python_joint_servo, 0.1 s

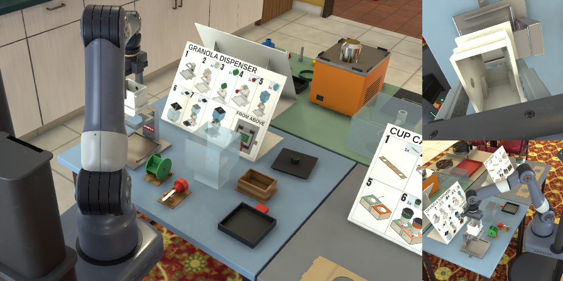R joints -30 33 72 0 76 -52, 482 249 230, 0 0 -100, 99 -13 0, 58. Torso joints 429. Base. Camera -583 -626 991, 72 39 -57, 50 -86 4
arm.servo_j([-0.531, 0.571, 1.249, 0.002, 1.324, -0.913])
arm.gripper.move(0.058)
torso.move(0.429)
base.move(0.000, 0.000, 0.000)

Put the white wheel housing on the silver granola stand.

arm.servo_j([-0.531, 0.578, 1.273, 0.002, 1.293, -0.913])
arm.gripper.move(0.048)
